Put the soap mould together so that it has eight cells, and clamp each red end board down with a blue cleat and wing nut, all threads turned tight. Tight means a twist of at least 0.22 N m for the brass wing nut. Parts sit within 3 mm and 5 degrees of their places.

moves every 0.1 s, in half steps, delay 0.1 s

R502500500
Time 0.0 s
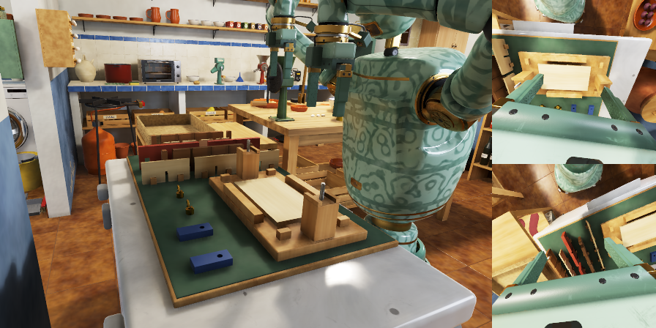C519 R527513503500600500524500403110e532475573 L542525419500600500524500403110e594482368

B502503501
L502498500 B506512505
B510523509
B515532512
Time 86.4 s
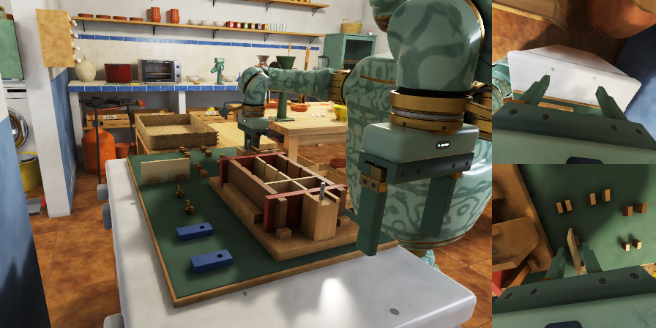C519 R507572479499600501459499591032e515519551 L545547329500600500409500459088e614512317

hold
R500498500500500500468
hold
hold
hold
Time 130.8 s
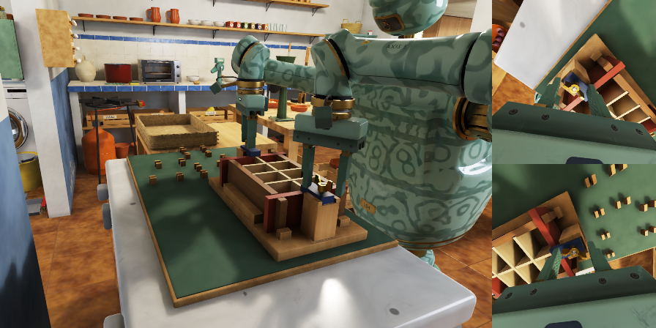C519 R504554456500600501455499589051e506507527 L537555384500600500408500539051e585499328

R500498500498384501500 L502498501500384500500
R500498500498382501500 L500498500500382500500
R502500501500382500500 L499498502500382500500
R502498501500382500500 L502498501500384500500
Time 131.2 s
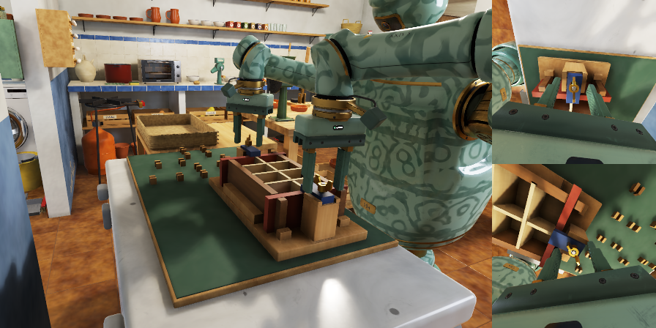C519 R504554456499600500402499520051e507503527 L537555384500600500412500452051e587491330

R500498500498384499500 L502498501500384500500
R500500500498384499500 L502498501500384500500
R500498500500384500500 L501498502500384500500
R502498501500384500500 L501498502500384500500
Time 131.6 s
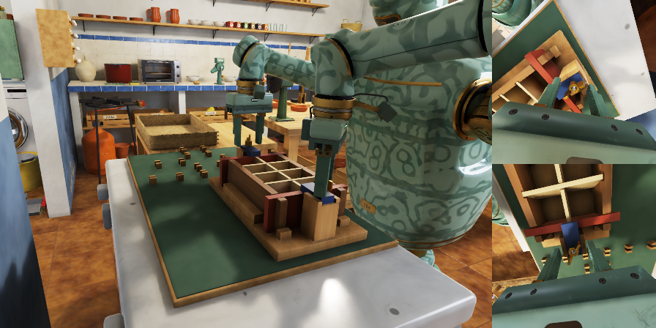C519 R504554456500600500423500437051e508499527 L537554384500600500482500402051e588483334

R502498501498382499500 L502498501498382499500e502476513
R501500502498382499500 L500498500498382499500e501492504
R500500500500382500500 L500500500500384500500e499498502
R500498500499384502500 L502500501500384500500e500500500
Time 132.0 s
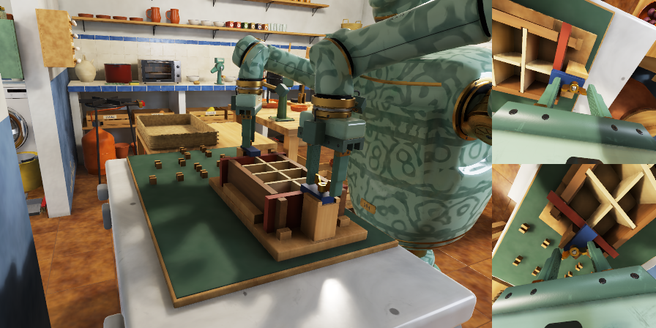C519 R504554456500600500503500400051e509496528 L537554384500600500567500425051e589480336

R502498501499392502500 L502498501500392500500
R502498501500432500500 L502498501500432500500
hold
R500500500500498500500
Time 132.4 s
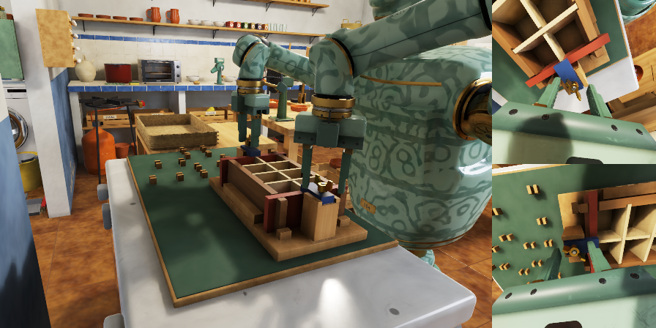C519 R504553456500600499552499414051e509495527 L537554384500600500595500469051e589477337

R502500501500500500500 L500500500499500502500
hold
hold
R500500500500500500460 L502498501500500500460
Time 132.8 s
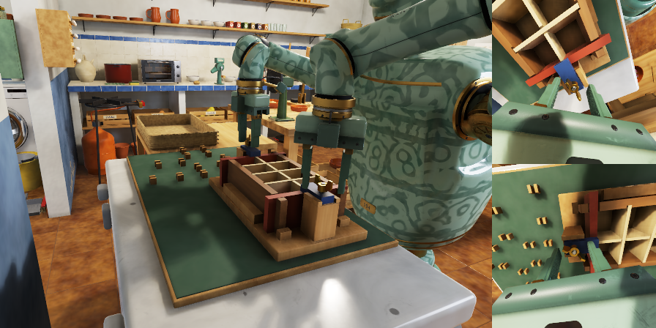C519 R504553456500600499552499415051e509495527 L537554384499600500595500469051e589477337

R500500500500500500460 L502498501500500500460
R502498501500500500460 L502500501500500500460
R502498501500500500483 L502500501501502498482
R502498501500508500500 L502500501500508500500
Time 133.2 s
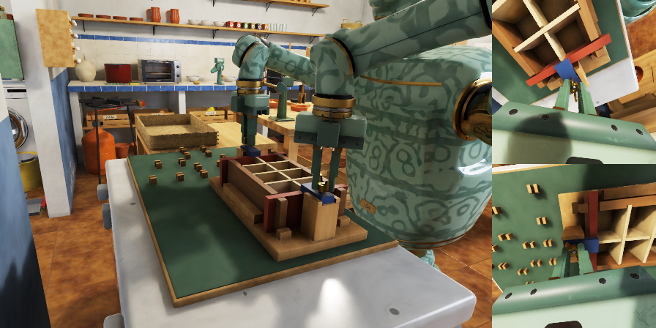C519 R504554456500600500552500415016e509495527 L537554384500600500595500468016e589477337

R502498501500546500500 L502500501500546500500
R502498501500588500500 L502500501500588500500
R502498501500606500500 L502500501500606500500
R502498501500610500500 L500500500500610500500
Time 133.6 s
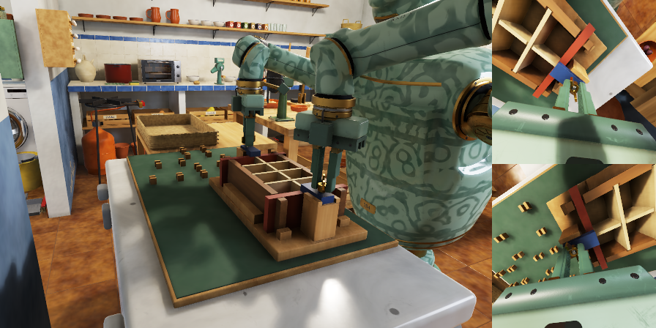C519 R504554456500600499510499400016e509496528 L537554384500600500572500430016e589481335

R502498501500610500500 L500500500500610500500
R502498501500608500500 L500500500500608500500
R500498500501608498500 L500500500500608500500
R500498500502610499500 L500500500500608500500
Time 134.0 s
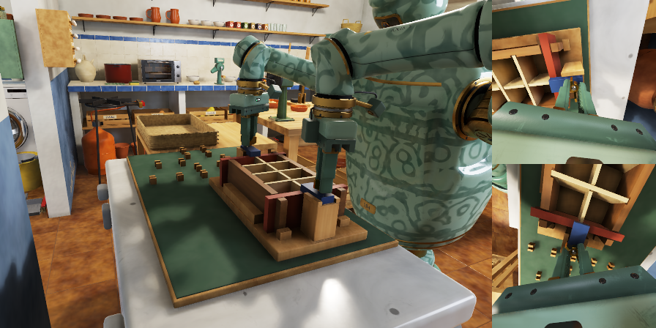C519 R504554456499600499433499426016e508498528 L537554384500600500497500400016e587489331

R500498500502610501500 L500500500500610500500
R500498500500610500500 L500500500500610500500
R500498500500608500500e494522498 L500500500501608498500
R500498500502608501500 L500500500501610498500
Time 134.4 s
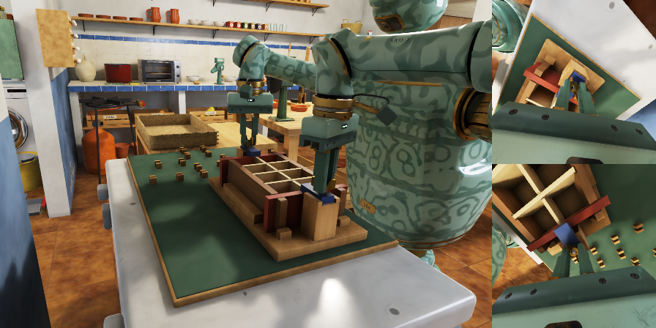C519 R504554456500600500400500500016e507501528 L537554384500600500424500436016e586497329

R500498500500610500500 L500500500500610500500
R500498500500610500500 L500500500500608500500
R500498500502608501500 L500500500500608500500
R500498500502610501500 L500500500500610500500
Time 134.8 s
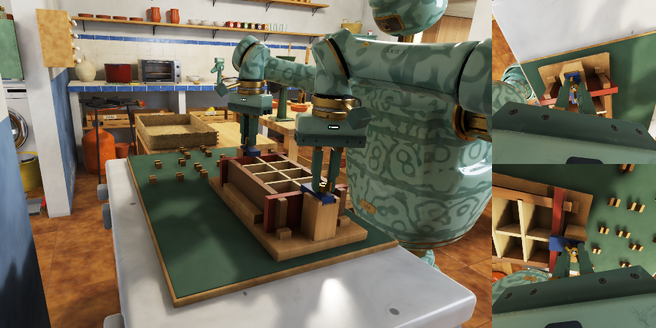C519 R504554456500600500441500581016e506507527 L537554384500600500403500524016e583506327

R500498500500610500500 L502500501501610498500
R500498500500608500500 L502500499501608498500
R500498500502608501500 L502500499501608498500
R500498500502610501500 L501500498500608500500
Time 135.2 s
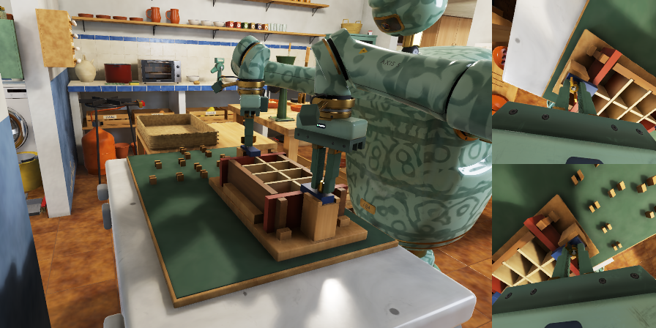C519 R504554456500600500520500598016e505511526 L537554384500600500452500588016e581513327

R500498500500610500500 L501500498500610500500e488542505
R499498502500610500500 L501500498498610499500
R499498502502608499500 L501500498500608500500e495518505
R499498502501608498500e498530493 L501500498500608500500e502502501
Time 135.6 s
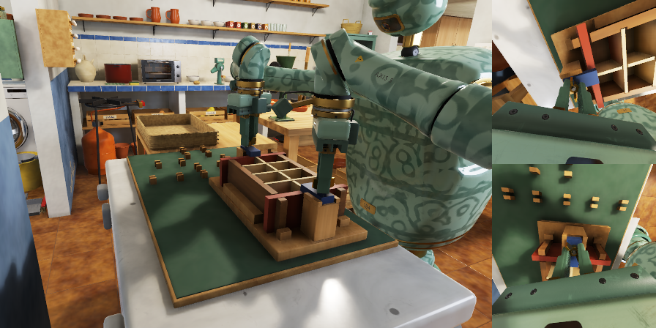C519 R504554456500600500586500551016e505516525 L537554384500600500533500594016e580520328

R500498500500610500500 L501500496498610499500e502496499
R500498500500610500500 L501500496498610499500e500498500
R500498500501608498500 L501500496498608499500
R500498500501602498500 L501502496498600499500
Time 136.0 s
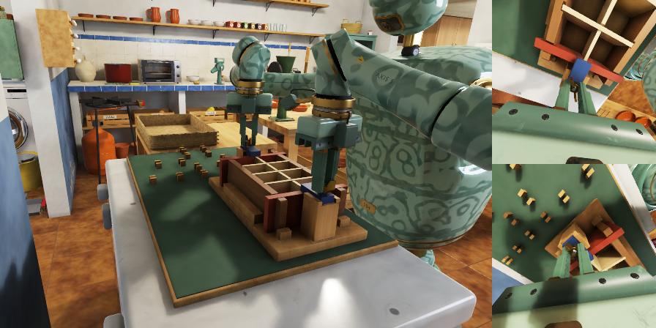C519 R504554456500600500595500470016e504523524 L537554384500600500592500538016e579522328

R500498500500564500500 L499500496498562499500
R500498500500522500500 L499500496498522499500
hold
hold
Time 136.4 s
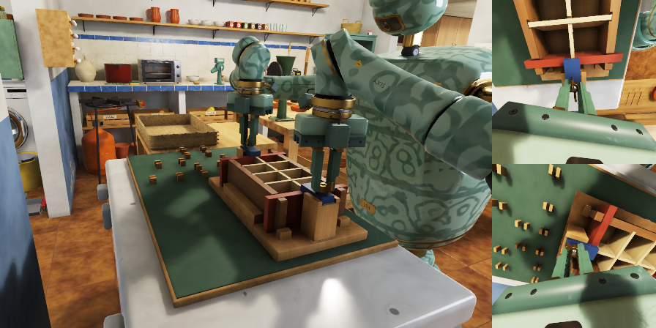C519 R504554456500600499583500444016e504525523 L537554384500600500599500511016e579524329

R500498500500498500535 L499500496498498499535
hold
hold
hold
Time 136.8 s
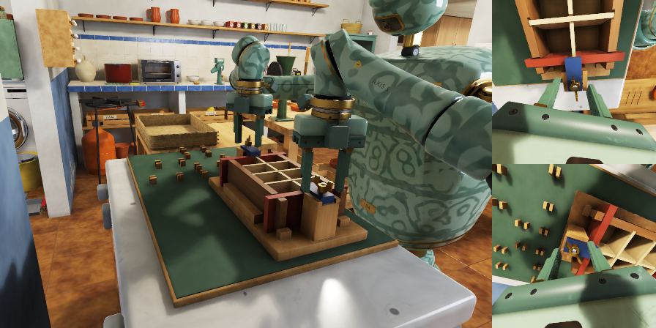C519 R504554455500600499583500444051e504524523 L537555383500600500599500511051e579524329

R501498502500492500500 L503500503500492500500
R502498501500450500500 L501500502500450500500
R502498501500406500500 L502498501499406502500
R502498501500386500500 L502498501499386502500
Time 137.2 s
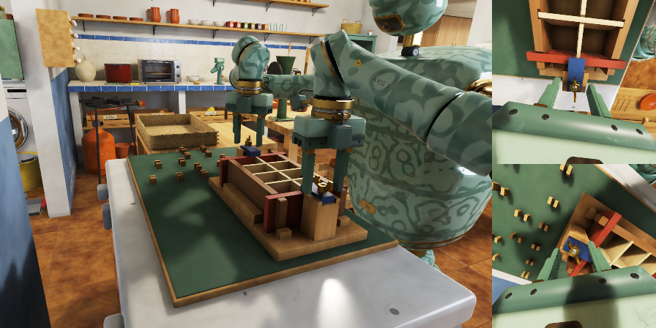C519 R504554456501600500598499479051e504522524 L537555384500600500588500547051e580520328

R502498501500384500500 L502498501500384500500
R502500501500382500500 L502498501500382500500
R500500500498382499500 L502498501499382502500
R502498501498382499500 L502498501499384502500
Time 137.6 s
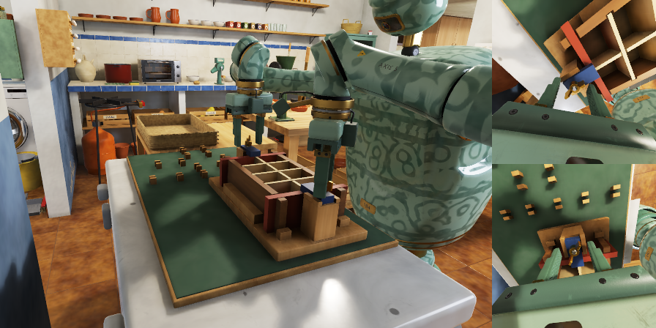C519 R504554455501600500577499564051e505515525 L537555384500600500518500598051e582511327

R501498502499384502500 L502498501499384502500
R501498502499384502500 L502498501500384500500
R502498501500384500500 L502498501500382500500
R500498500498384499500 L500498500499382502500
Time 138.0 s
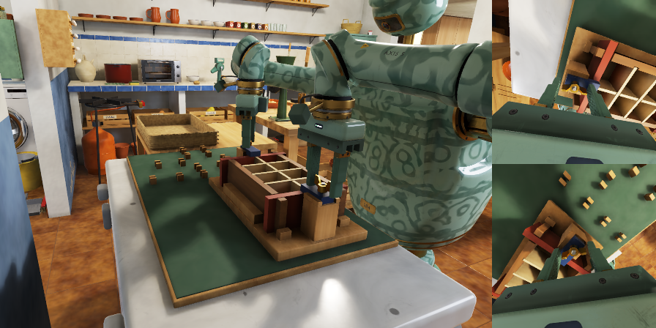C519 R504554456500600501499499600051e506509526 L537555384501600500434500575051e584503328

R500498500498384499500 L500498500499384502500
R502500501500382500500 L501498502500384500500
R502500501499382502500 L501498502500384500500
R500498500498384501500 L502498501500384500500
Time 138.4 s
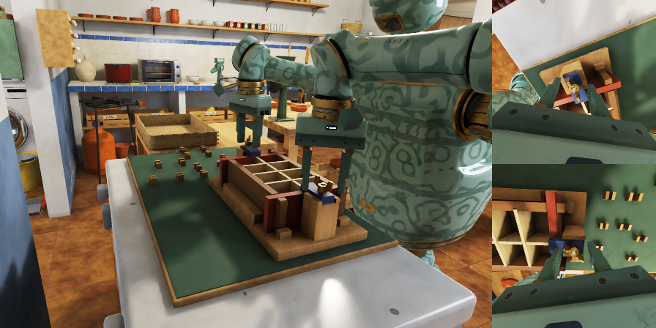C519 R504554456500600501428499569051e506505527 L537555384500600500400500506051e585497329

R500498500498384499500 L502498501500384500500
R502498501500382500500 L501498502500382500500
R502498501500382500500 L501498502500382500500
R502500501500382500500 L502498501500382500500
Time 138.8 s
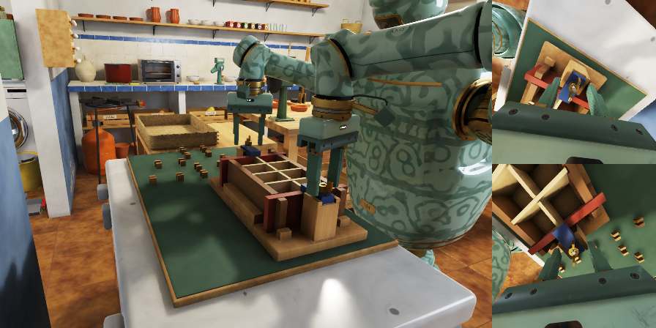C519 R504554456499600500403500476051e508501527 L537555384500600500442500419051e587487332

R500498500498382499500 L502500501498384499500
R500498500498384499500 L502500501498384499500
R500498500500384500500 L500498500500384500500e503480511
R502498501500382500500 L500498500499384502500e501496502
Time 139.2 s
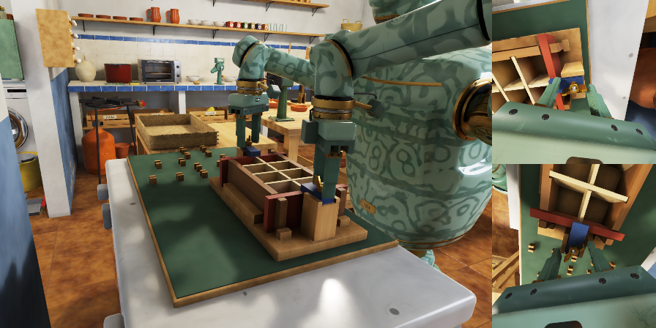C519 R504554456500600500458500409051e508497527 L537555384500600500527500404051e589480335

R502500501498382499500 L502498501500382500500e500500500
R501500502498384499500 L502498501500382500500e500500500
R502498501500392500500 L501498502498392499500e501492504
R502498501499432502500 L502500501500434500500
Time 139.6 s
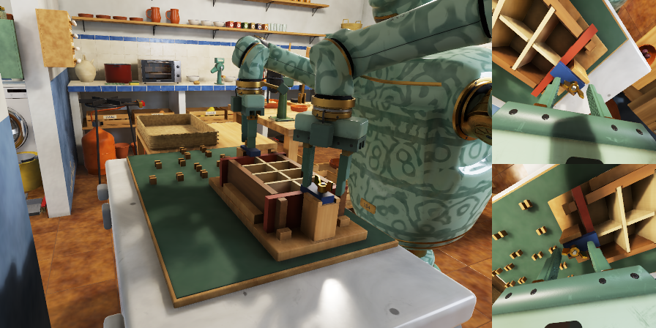C519 R504554456501600499534499406051e509496528 L537555384500600500587500451051e589480335

R500500500 L500500500500476500500
R500500500500498500500 L500498500
hold
R502498501500500500460 L502500501499502502460
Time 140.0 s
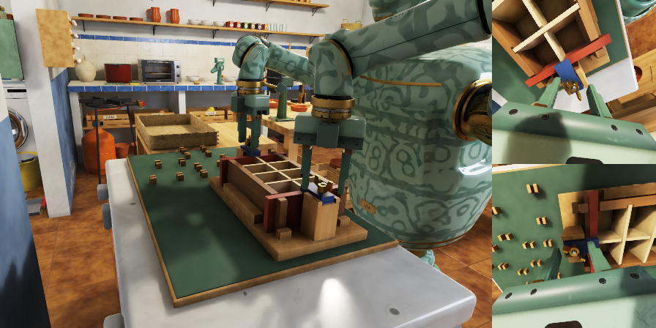C519 R504554456500600499552499415051e509495527 L537555384500600500595500469051e589479336

R502498501500500500460 L502500501499502502460
R502498501500500500464 L502498501500500500460
L502498501500500500483
R500500500500508500500 L502498501500508500500
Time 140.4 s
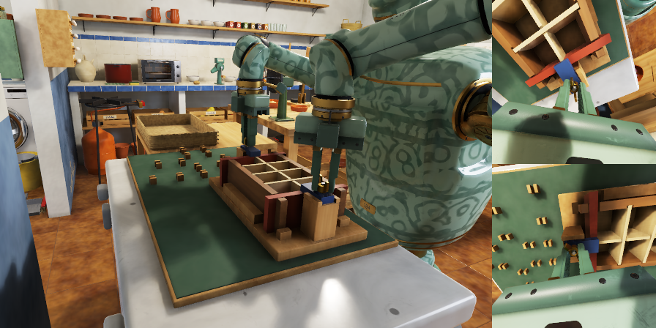C519 R504554456500600499552499415016e509495527 L537555384500600500595500468016e589479336

R500500500500546500500 L502498501500546500500
R500500500500588500500 L502498501500588500500
R500500500500606500500 L502498501500606500500
R500500500500610500500 L500498500501608498500
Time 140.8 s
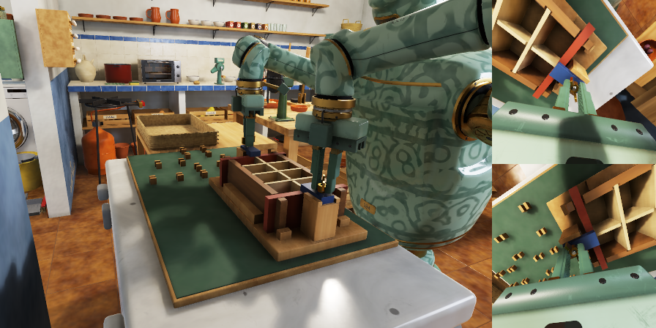C519 R504554456500600500499500400016e509496528 L537555384499600500564500423016e588485333

R500500500500610500500 L500498500501608498500
R500500500500608500500 L500498500500608500500
R500498500502608501500 L500498500500608500500
R500498500502610501500 L500498500502610501500
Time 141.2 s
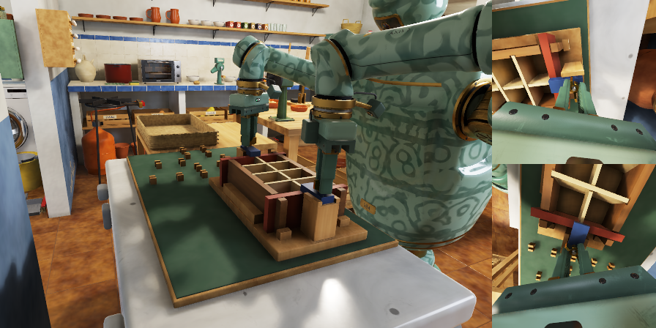C519 R504554456500600500425500433016e508499527 L537555384500600500486500401016e586493330

R500498500500610500500 L500498500502610501500
R500498500500608500500 L500498500500608500500
R499498502500608500500 L500500500500608500500
R500498500500610500500 L500500500500608500500
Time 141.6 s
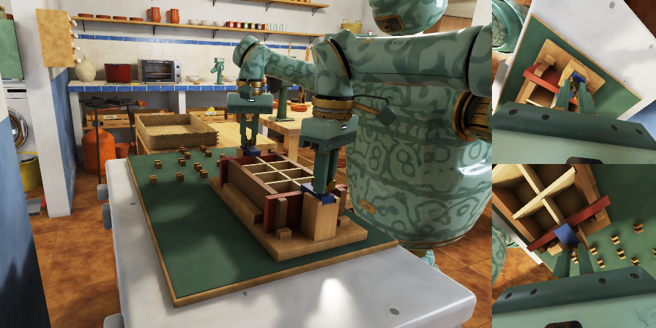C519 R504554456500600500401500511016e507502527 L537555384500600500417500444016e585500328

R500498500500608500500e495522496 L500500500500608500500
R500498500502608501500 L500500500501608498500
R500498500502610501500 L500500500501608498500
R502498501500610500500 L500500500500610500500
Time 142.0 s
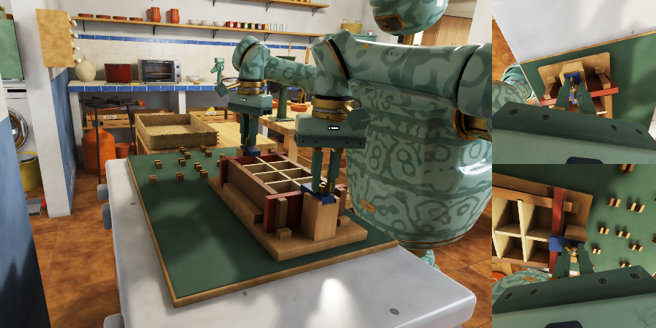C519 R504554456500600501441499581016e506506527 L537555384500600500403500523016e583507327

R502498501500608500500 L500500500500610500500
R502498501500608500500 L502500501500608500500
R500498500500610500500 L502500499500608500500
R500498500500608500500 L501500498500608500500
